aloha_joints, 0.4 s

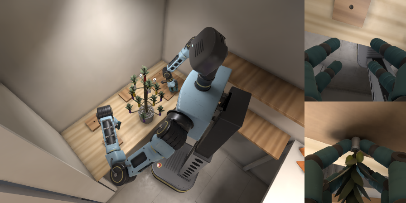R joints 63 55 -122 82 87 -59 105, 283 -386 40, -41 -11 -91, 27 -96 0, 7, tips 19 -11 131, 19 12 130, -19 7 128, -19 -4 128. L joints 30 48 -40 110 56 -100 132, 430 244 244, 0 0 -100, 0 -100 0, 39, tips 19 28 131, 19 -28 131, -19 -28 131, -19 28 131. Torso joints 818. Base. Camera 16 495 1201, 27 -49 -83, -87 -50 1
[0.531, 0.844, -0.698, 1.923, 0.982, -1.744, 2.303, 0.35, 0.019, 0.028, 0.131, 0.019, -0.028, 0.131, -0.019, -0.028, 0.131, -0.019, 0.028, 0.131, 1.100, 0.960, -2.127, 1.423, 1.522, -1.023, 1.837, 0.06, 0.019, -0.011, 0.131, 0.019, 0.012, 0.130, -0.019, 0.007, 0.128, -0.019, -0.004, 0.128, 0.818, 0.000, 0.000, 0.000]

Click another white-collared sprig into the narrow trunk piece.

[0.530, 0.845, -0.698, 1.923, 0.982, -1.744, 2.304, 0.35, 0.019, 0.028, 0.131, 0.019, -0.028, 0.132, -0.019, -0.028, 0.132, -0.019, 0.028, 0.131, 1.116, 0.978, -2.128, 1.451, 1.512, -1.037, 1.848, 0.00, 0.018, 0.003, 0.125, 0.019, -0.004, 0.122, -0.019, 0.000, 0.125, -0.019, 0.004, 0.123, 0.818, 0.000, 0.000, 0.000]
